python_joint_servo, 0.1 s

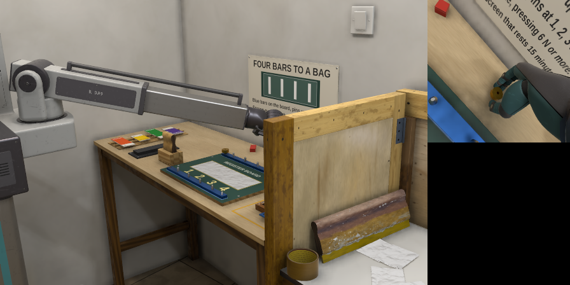R joints 32 76 320 33 -54 -61, 810 -373 15, 0 0 -100, 97 24 0, 30, tips 15 24 122, 23 68 123, 6 69 123, -9 31 78, -18 32 70. Torso joints 704. Base. Camera -360 -1633 645, 53 79 -29, 82 -57 -4
arm.servo_j([0.563, 1.333, 0.320, 0.569, -0.941, -1.057])
arm.gripper.move(0.030)
arm.move_thumb(0.015, 0.024, 0.122)
arm.move_index(0.023, 0.068, 0.123)
arm.move_middle(0.006, 0.069, 0.123)
arm.move_ring(-0.009, 0.031, 0.078)
arm.move_little(-0.018, 0.032, 0.070)
torso.move(0.704)
base.move(0.000, 0.000, 0.000)

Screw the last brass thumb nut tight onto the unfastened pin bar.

arm.gripper.move(0.022)
arm.move_thumb(0.015, 0.027, 0.122)
arm.move_index(0.023, 0.063, 0.123)
arm.move_middle(0.006, 0.064, 0.123)
arm.move_little(-0.018, 0.033, 0.071)
